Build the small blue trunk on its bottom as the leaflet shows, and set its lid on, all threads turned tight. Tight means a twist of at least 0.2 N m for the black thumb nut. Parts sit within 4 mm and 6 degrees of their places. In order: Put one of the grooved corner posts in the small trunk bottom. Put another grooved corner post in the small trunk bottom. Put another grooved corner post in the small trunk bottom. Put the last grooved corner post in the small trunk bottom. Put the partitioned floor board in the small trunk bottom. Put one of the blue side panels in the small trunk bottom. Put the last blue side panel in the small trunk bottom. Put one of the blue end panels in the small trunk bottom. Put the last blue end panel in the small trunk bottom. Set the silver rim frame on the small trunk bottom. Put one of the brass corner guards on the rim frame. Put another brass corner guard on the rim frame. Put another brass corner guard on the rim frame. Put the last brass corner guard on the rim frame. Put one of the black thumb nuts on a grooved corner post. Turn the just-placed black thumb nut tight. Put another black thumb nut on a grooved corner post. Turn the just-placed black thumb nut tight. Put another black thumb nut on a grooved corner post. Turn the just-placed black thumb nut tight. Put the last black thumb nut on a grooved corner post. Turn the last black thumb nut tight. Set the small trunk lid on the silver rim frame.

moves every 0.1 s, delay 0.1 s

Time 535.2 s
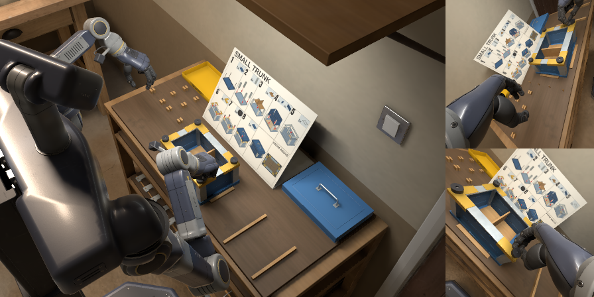C550 R486772449500600501562499578000t505556614i527555624m507559625r490543556l478542551e494761365 L432751535500600499400500508034t515478624i524428626m506429625r490460566l478461560e353719488

Rt514517491
Rt514517492m499477488
R496501495t513512495i495484493m499480489r500500501l500500501
R497500496t510494504i498497497m500494495r500499504l500500503
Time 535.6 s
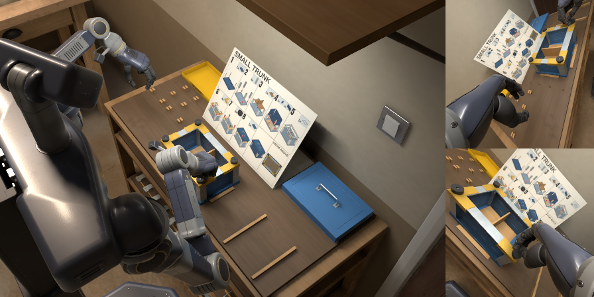C550 R486772450501600501563499578000t506558614i524555625m506558626r490543556l478542551e494761365 L432752535500600499400500507034t515478624i524428626m506429625r490460566l478461560e352719488

Rt503470509i501512500m500508498r500498508l501498507
Rt502465510i501516501m500511499r500499505l501498505
Rt503459510i501517501l500499503
Rt507459508i499510501m500506500r500500502l500500502
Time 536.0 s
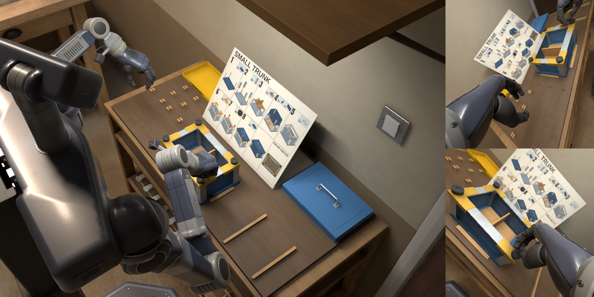C550 R486770449501600501562499578007t510545618i525566625m506568625r490541563l479540557e494761366 L432751534500600499400500508034t515478624i524428626m506429625r490460566l478461560e352719488

R497506498498500501500t509460506i498503501
Rt510458505i499500500
Rt510457504r500500502l500500501
Rt510459503
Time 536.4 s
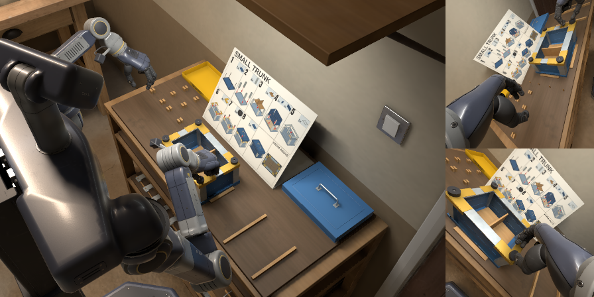C550 R487770450501600501564498577023t514534621i524572626m506571625r490541564l478540558e495760367 L432752535500600499400500508034t515478624i524428626m506429625r490460566l478461560e353719488

Rt509462502
R495508497t504480500r500499501l501499501
R502500498500495500500t495515501
R504499498501487500500t493524501
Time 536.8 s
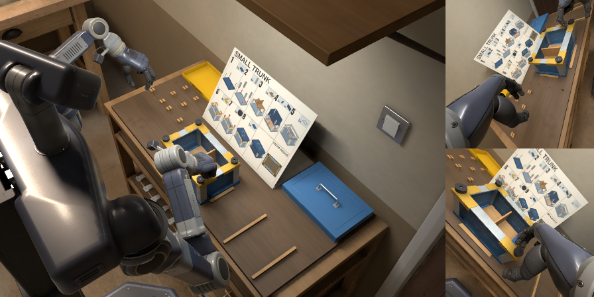C550 R485772449500600499562500579059t523497624i524572625m506571625r490540566l478539559e494761365 L431751534500600499400500508034t515478624i524428626m506429625r490460566l478461560e353719488

R503499497501477500500t494521500
R500499497500468500500t497511499
R499499498500467500500
R500499499500473500500t499502500e513494491
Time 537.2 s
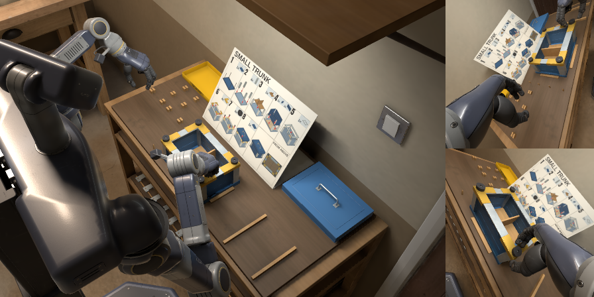C550 R486772448500600500534500594036t516520624i524572625m506571625r490540566l479539560e495762359 L432751534500600499400500508034t515478624i524428626m506429625r490460566l478461560e353719489

R501499499501483500500
R501500499501493500500
hold
hold
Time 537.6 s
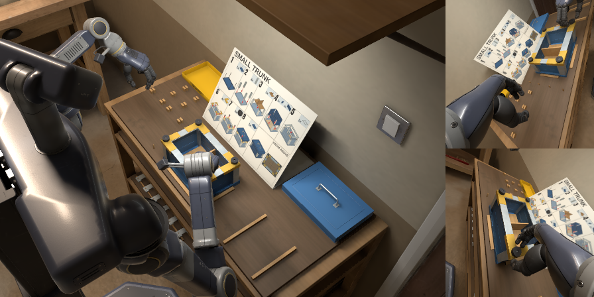C550 R486771448500600500506500600034t515522624i524572625m506571625r490540566l479539560e498760356 L432751534500600499400500508034t515478624i524428626m506429625r490460566l478461560e353719488

hold
R499500498
R499500499499500500500t500504500i500496500m500496500
R499500499
Rt500504500i500495500m500496500
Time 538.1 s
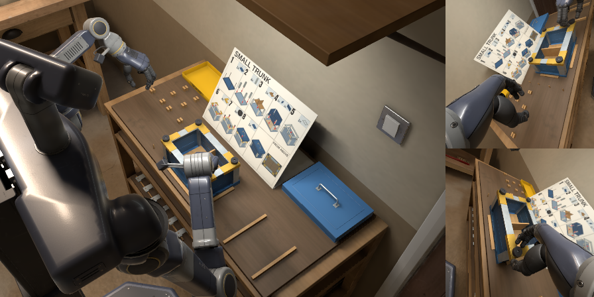C550 R486772448501600499506501600031t515524624i524570625m506569625r490540566l479539560e498760357 L432751534500600499400500508034t515478624i524428626m506429625r490460566l478461560e353719488

Rt500504500i500495500m500496500
Rt500504500i500495500m500496500
Rt500504500i500495500m500496500
Rt500504500i500495500m500495500
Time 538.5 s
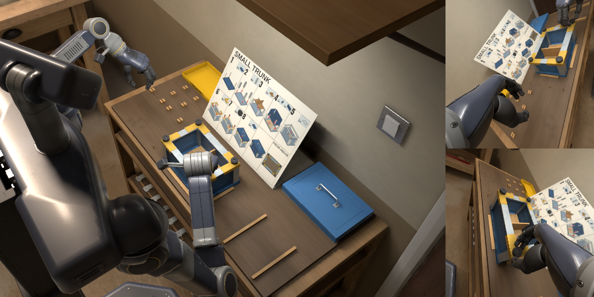C550 R486772448500600499506501600021t515529624i524564625m506565625r490540566l479539560e498760357 L432751534500600499400500508034t515478624i524428626m506429625r490460566l478461560e353719488

Rt500501500i500497500m500501500
Rt501515496i498493498m499493497r500500498l500501499
R500500498t503531487i497486494m499486493r500500497l500500497
R500500498500501500500t504536483i497483493m499482492l501500497
R500499498501509500500t503528488i498486495m500486494r500500497l501500497
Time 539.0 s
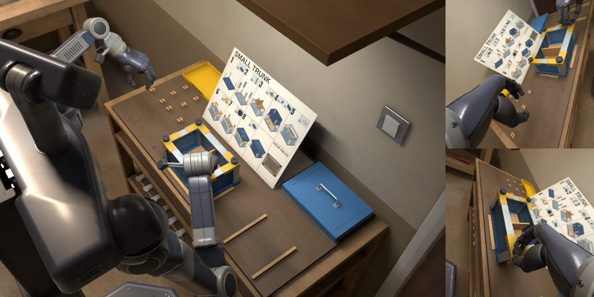C550 R486772448500600499507501600015t516533624i524561625m506563625r490540564l479539557e498760357 L432751534500600499400500508034t515478624i524428626m506429625r490460566l478461560e353719488

R499499498501518500500t502528488i497485494m499484493r500500497l501501497
R498499498500528500500
R497500499499536500500t505530487i497484494m499482492r500500497l500500498
R497500499500540500500t509533484i498483493m500478490r500501497l500500498
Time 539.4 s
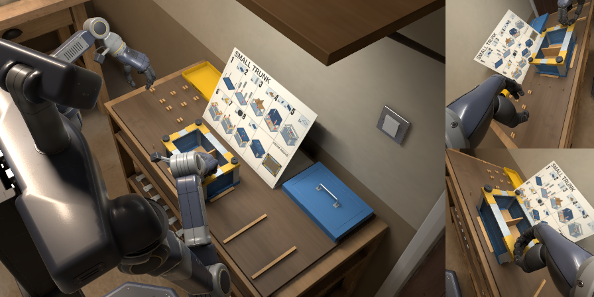C550 R485772448500600500539500592014t510533623i523560625m505565625r490540561l479540555e495762359 L432751535500600499400500508034t515478624i524428626m506429625r490460566l478461560e353719488

R497499499500540500500t512537481i497483493m499476488l500500498e499494532
R496499500500534500500t515538480i496484493m497474487r500501497l500501498
R496499500500526500500t518538480m493473486r500501498
R497498498500515500500t523537480m493472486l500501499
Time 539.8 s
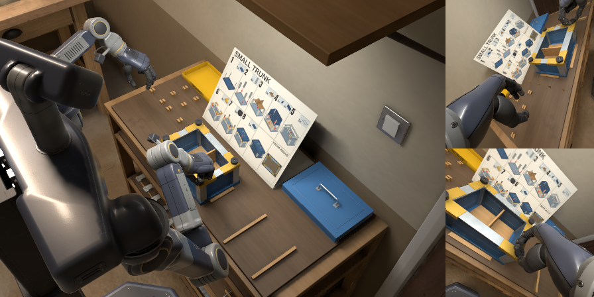C550 R484772449500600501583500556010t501536621i523555623m509566626r490541557l478540552e492760373 L432751535500600499400500508034t515478624i524428626m506429625r490460566l478461560e353719488

R498498497t526537480i498488494r500501499l500501499
hold
Rt527537479r500501499
R499499498500500500500
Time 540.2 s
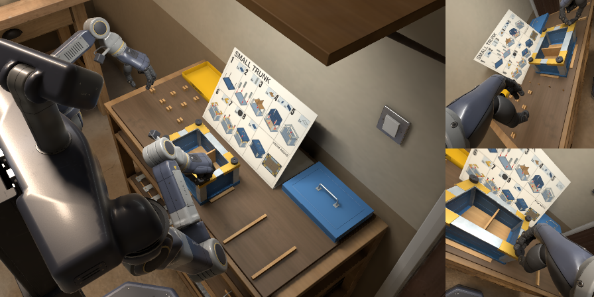C550 R484772449500600501585499552009t502537621i524555623m504567626r490542556l478541551e492760374 L432751534500600499400500508034t515478624i524428626m506429625r490460566l478461560e352719488

hold
R499499499t526537479i497485493m501472485r499501499
hold
Rt519533484i496487494m501476488
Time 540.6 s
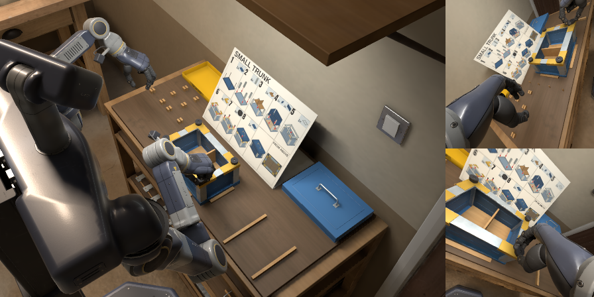C550 R484772449501600501585499552009t505536622i526556623m506566626r490543556l478541551e492760373 L432751534500600499400500508034t515478624i524428626m506429625r490460566l478461560e353719488

Rt509514496i497495498m499489496r501500500
R497498500499501501500t498500500i499501500m497500500
Rt500498500i499502500m496501500
R498498499t501497500i500503500m499502500
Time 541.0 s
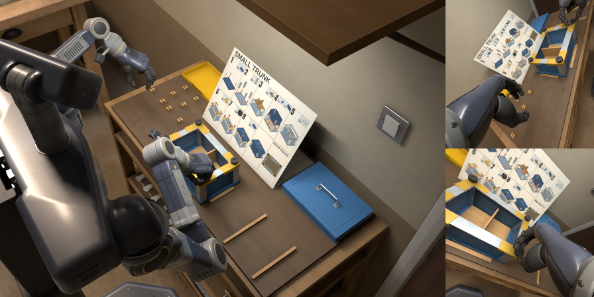C550 R484772449500600500586500552013t502535622i525557624m505569627r491543556l478542551e492760374 L432751535500600499400500508034t515478624i524428626m506429625r490460566l478461560e353719488

Rt501496500i500504500m499503500
Rt506488501i501511501m499507499r499498504l500499503
Rt508489502i500514501m500507498
Rt509492502i499511501m501504499r500497504l501498506
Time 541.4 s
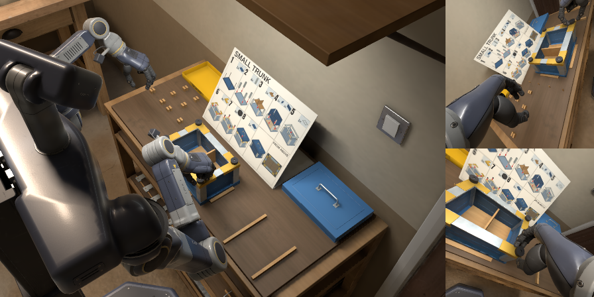C550 R484771449500600500586500552032t508525623i525568625m504575626r490541559l478541553e492759375 L432751534500600499400500508034t515478624i524428626m506429625r490460566l478461560e353719488

Rt506497502i499504501m502498500r500499505
Rt504499500m501495500l500500503
Rt502500500m501495500r500501503l500500502
Rr500500502l500500502
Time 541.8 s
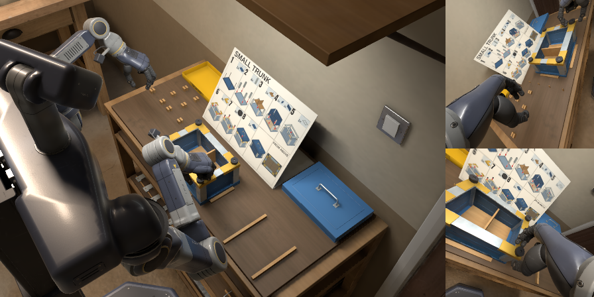C550 R484772449500600500586500552036t514522624i524572626m506573625r490540563l478540557e492759375 L432751534500600499400500508034t515478624i524428626m506429625r490460566l478461560e353719489

R500499498r500500502
R500498498r500500502
R500495499
R501491499t501501501i500496500m500497500
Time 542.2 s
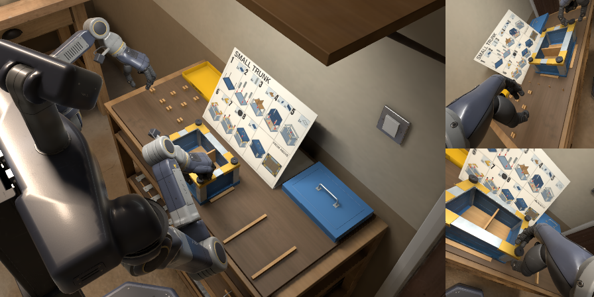C550 R484771449500600500586500552035t514522624i524572626m506571625r490540566l478539559e492759375 L432751534500600499400500508034t515478624i524428626m506429625r490460566l478461560e353719488

R507487498500499500500t501504501i500494500m500495500
R515485498t501504500
R526488498501499500500t501504499i499497499m500498499
R537493498t500502500m500499500
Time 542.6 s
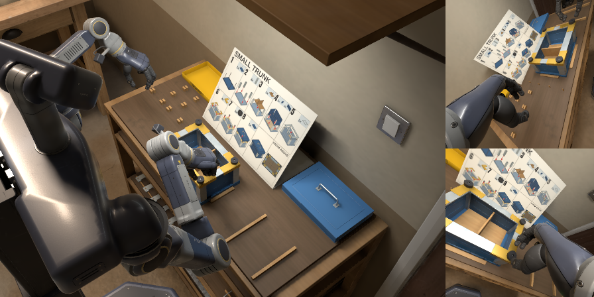C550 R490765449500600500585500553025t515526624i524566626m506567625r490540566l478539559e495758375 L432751534500600499400500508034t515478624i524428626m506429625r490460566l478461560e353719488

R545499498500499500500t500501500
R549504498i500501500
R551506497500499500500e512498483
R551506497
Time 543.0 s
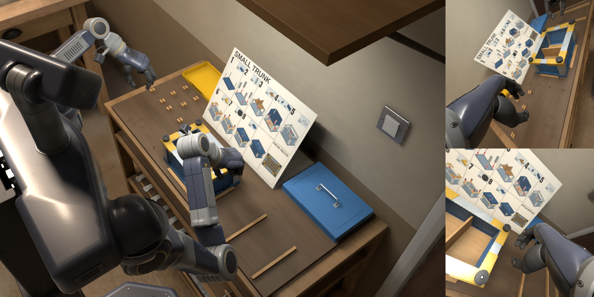C550 R509766449499600500584501554024t515527624i523566625m506566625r490540566l478539559e499757370 L432751534500600499400500508034t515478624i524428626m506429625r490460566l478461560e353719488

R551506498501499499500
R551507498
R551506497500499500500
R551506497500499500500
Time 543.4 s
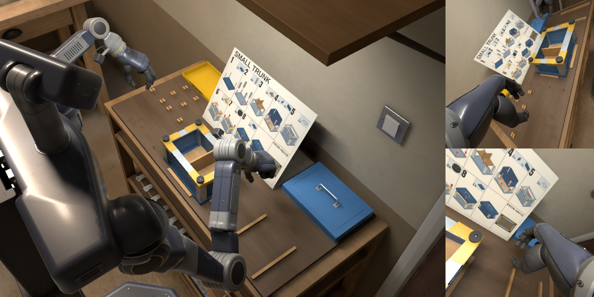C550 R535770448499600500583501556024t515527624i523566625m506566625r490540566l478539559e505755364 L432751534500600499400500508034t515478624i524428626m506429625r490460566l478461560e353719488

R551506498501499499500e515490496
R550506498e516488497
R551506497500499499500
R551506497
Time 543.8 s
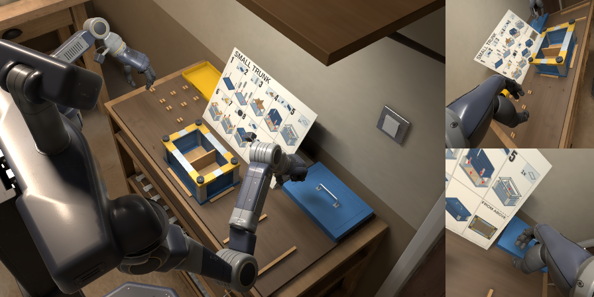C550 R555772448499600500582501557024t515527624i523566625m506566625r490540566l478539559e510751363 L432751534500600499400500508034t515478624i524428626m506429625r490460566l478461560e353719488

R550506498501499500500
R549506499
R544505498500499499500
R536504498500499499500
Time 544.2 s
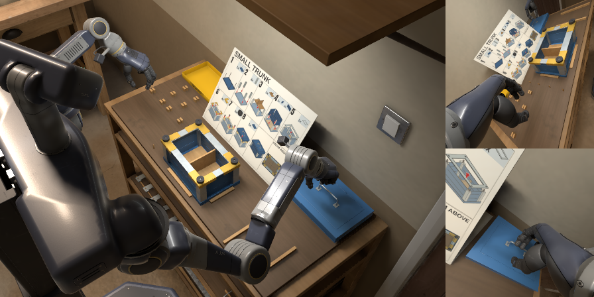C550 R577775447499600500582501558024t515527624i523566625m506566625r490540566l478539559e517744366 L432751534500600499400500508034t515478624i524428626m506429625r490460566l478461560e353719488

R525502499
R514501499
R505500499
hold
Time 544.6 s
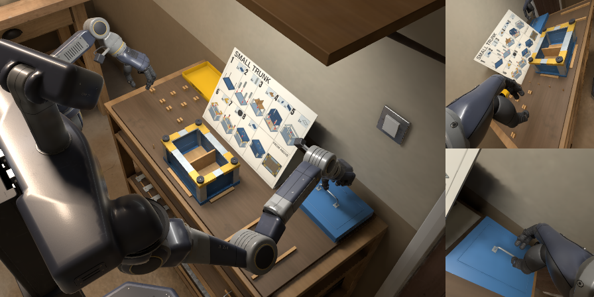C550 R588776447499600500581501558024t515527624i523566625m506566625r490540566l478539559e521738369 L432751534500600499400500508034t515478624i524428626m506429625r490460566l478461560e352719488

hold
hold
R500503499
R500507499
R499512499
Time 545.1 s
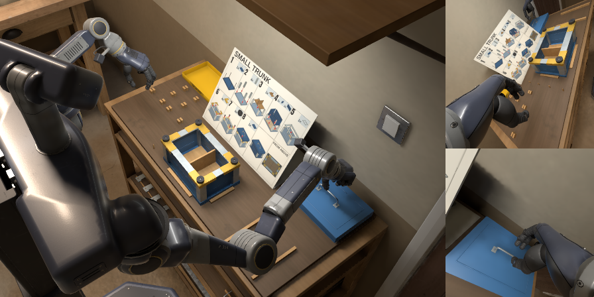C550 R588777447500600500581500558024t515527624i523566625m506566625r490540566l478539559e520738369 L432751534500600499400500508034t515478624i524428626m506429625r490460566l478461560e352719488

R499515499
R499515499
R499513499
R500510498
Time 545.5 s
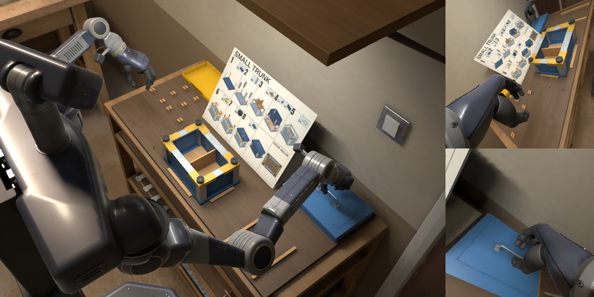C550 R587783447500600500581501558024t515527624i523566625m506566625r490540566l478539559e519740369 L432751534500600499400500508034t515478624i524428626m506429625r490460566l478461560e353719488

R500505498
hold
R499500499
Rt500504500i500498501m500496500
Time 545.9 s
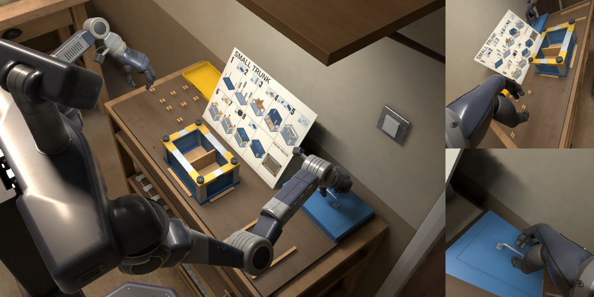C550 R587786447500600500581500558024t515527624i523566625m506566625r490540566l478539559e518741369 L432751534500600499400500508034t515478624i524428626m506429625r490460566l478461560e352719488

Rt500505500i500497501m500495500
Ri500496500m500495500
Rt500504500i500494500m500495500
Rt500504500i500494500m500495500
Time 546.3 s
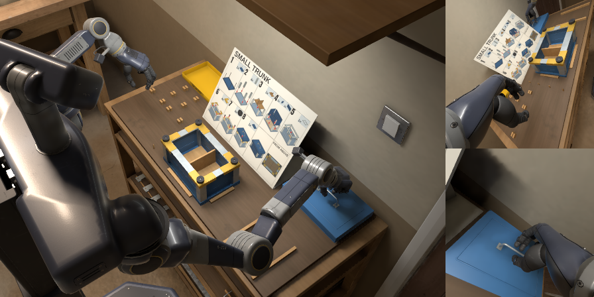C550 R587786447500600500581500558014t515532624i523562626m506561625r490540566l478539559e518741370 L432751534500600499400500508034t515478624i524428626m506429625r490460566l478461560e353719488

Rt500504500i500495500m500495500
Rt500504500i500494500m500495500
Rt500504500i500494500m500495500
Rt499504500i500494500m500499500
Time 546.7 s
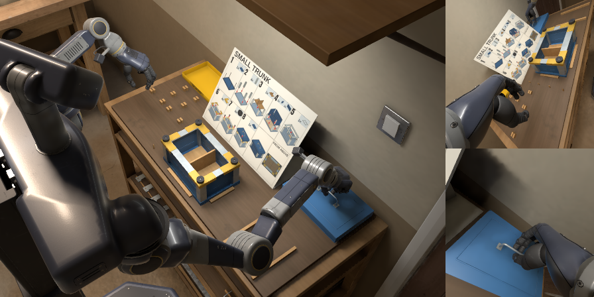C550 R587786447500600500581500558005t516536624i524556626m506556626r490540566l478539559e518741370 L432751534500600499400500508034t515478624i524428626m506429625r490460566l478461560e353719488

Rt499505500i500498499m500500499
Rt500504498i499496498m500496498
Rt501511496i498492497m499492497r500500498l500500498
Rt502518492i497488495m499489495r500500497
